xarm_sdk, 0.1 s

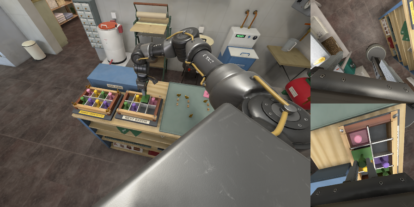R 603 -311 1005, 0 0 -100, -65 76 0, 24. L 415 481 1358, 0 0 -100, 0 -100 0, 110. Base. Head -36 53. Camera 111 -43 1607, 49 -36 -80, -59 -81 0
right.set_servo_cartesian([603.3, -311.3, 1005.0, -179.9, 0.1, -139.4])
right.set_gripper_position(183)
left.set_servo_cartesian([414.6, 481.3, 1358.3, 180.0, 0.0, 0.0])
left.set_gripper_position(850)
base.move(0.0, 0.0, 0.0)
head.move(-36.1, 52.8)

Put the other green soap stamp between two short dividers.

right.set_servo_cartesian([602.1, -311.5, 997.8, -179.9, 0.1, -139.4])
right.set_gripper_position(137)
left.set_servo_cartesian([414.2, 480.7, 1358.7, 180.0, 0.0, 0.0])
